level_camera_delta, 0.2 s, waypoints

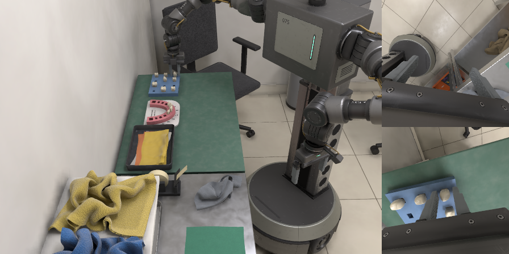R -137 1055 1789, 0 100 1, 100 0 -4, 30. L 361 947 894, 0 100 1, -89 0 -45, 108. Base. Camera 1096, -3 63 78, 100 5 0

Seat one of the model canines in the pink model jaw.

R500500499499500500492 L500500500 B500500500
